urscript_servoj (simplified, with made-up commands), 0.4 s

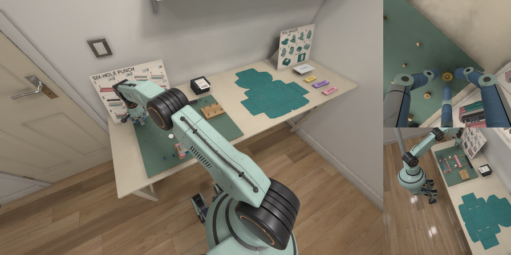R joints -21 59 46 -4 66 13, 613 252 823, 0 1 -100, 99 16 1, 32, tips 0 -24 146, 21 12 147, -21 12 147. Torso joints 233. Base. Head -26 56. Camera 39 179 1469, 51 -25 -83, -44 -90 0
servoj([-0.3747, 1.0324, 0.8007, -0.0625, 1.1463, 0.2329])
rq_move(198)
set_thumb([0.000, -0.024, 0.146])
set_index([0.021, 0.012, 0.147])
set_middle([-0.021, 0.012, 0.147])
set_torso([0.233])
set_base([0.000, 0.000, 0.0000])
set_head([-0.4534, 0.9739])

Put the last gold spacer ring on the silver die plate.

servoj([-0.3744, 1.0509, 0.7923, -0.0627, 1.1357, 0.2246])
rq_move(197)
set_thumb([0.000, -0.025, 0.146])
